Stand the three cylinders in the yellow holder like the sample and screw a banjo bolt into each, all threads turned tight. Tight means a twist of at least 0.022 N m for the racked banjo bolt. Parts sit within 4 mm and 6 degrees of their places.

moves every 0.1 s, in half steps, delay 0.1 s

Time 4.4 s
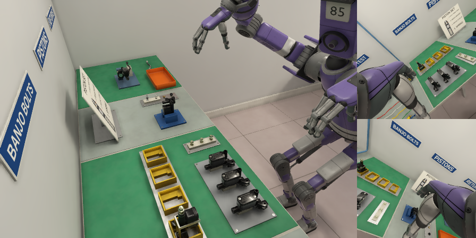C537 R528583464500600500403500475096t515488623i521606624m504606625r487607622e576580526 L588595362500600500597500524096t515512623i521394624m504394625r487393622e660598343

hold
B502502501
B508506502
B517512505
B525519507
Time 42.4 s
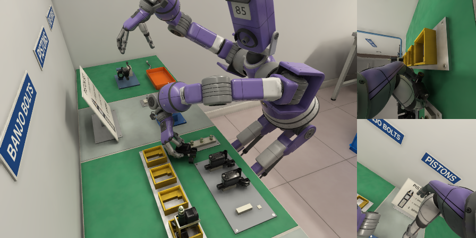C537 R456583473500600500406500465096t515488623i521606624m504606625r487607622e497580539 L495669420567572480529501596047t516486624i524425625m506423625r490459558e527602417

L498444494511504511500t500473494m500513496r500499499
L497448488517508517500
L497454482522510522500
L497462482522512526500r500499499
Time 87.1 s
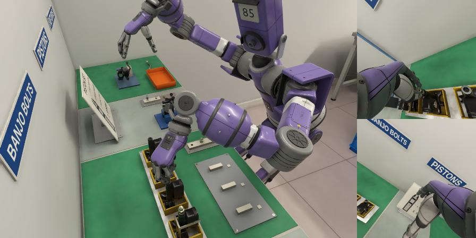C537 R459583462500600500406500465096t515488623i521606624m504606625r487607622e500580528 L486641364508599492567501574007t514464625i524441626m506444625r490457556e567616363

L500504502490500501500
L500506500
L500506498502500500500
L500506498
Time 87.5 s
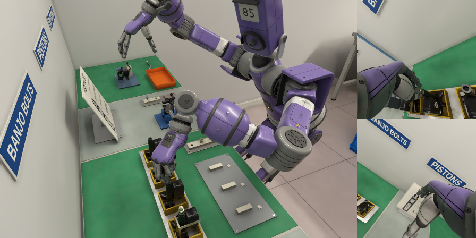C537 R459583462500600500406500465096t515488623i521606624m504606625r487607622e500580528 L486641365508599485567506574007t514464625i524441626m506444625r490457556e566617363

hold
hold
L498504500
L498502500
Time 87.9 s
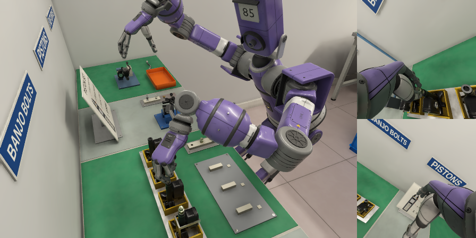C537 R459583462500600500406500465096t515488623i521606624m504606625r487607622e500580528 L486641364507599486567505574007t514464625i524441626m506444625r490457556e567617363

L498498498506500496500t504486495m500504498
L498496496509500493500
L500494498508500495500
L500494500
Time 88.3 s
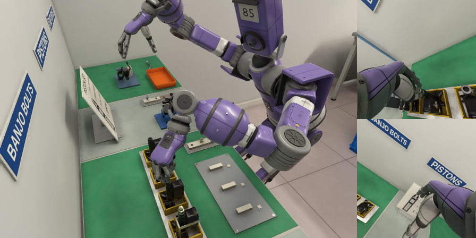C537 R459583462500600500406500465096t515488623i521606624m504606625r487607622e500580528 L485641364510599490567501574007t515464624i524441626m506444625r490457556e565616363

hold
L500498500
hold
hold
L500500498504500500500
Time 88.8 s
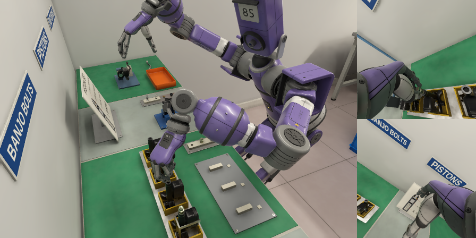C537 R459583462500600500406500465096t515488623i521606624m504606625r487607622e500580528 L486640364511599491567499574007t515464624i524441626m506444625r490457556e565616364

L500502498506500498500
L500504500502500498500
L500504502496500500500
L500504502492500501500
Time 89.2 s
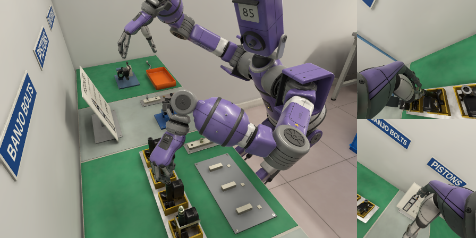C537 R459583462500600500406500465096t515488623i521606624m504606625r487607622e500580528 L486641364512599493567497574007t515464624i524441626m506444625r490457556e565616364

L500504502490500501500
L498504502490500499500
L498502502490500499500
L500502502
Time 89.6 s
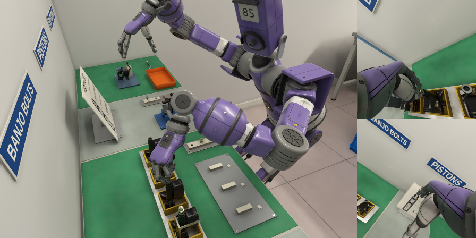C537 R459583462500600500406500465096t515488623i521606624m504606625r487607622e500580528 L486641364512598486567503574007t515464624i524441626m506444625r490457556e565616364

L500504500500500500500
hold
L500502500502500500500
hold
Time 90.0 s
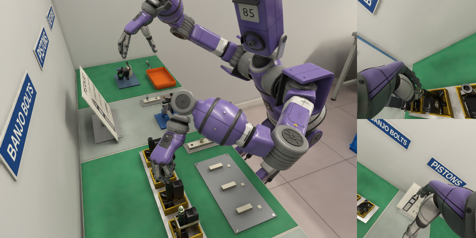C537 R459583462500600500406500465096t515488623i521606624m504606625r487607622e500580528 L486642364512598485567503574007t515464624i524441626m506444625r490457556e564616364

hold
L498504500
hold
hold
hold
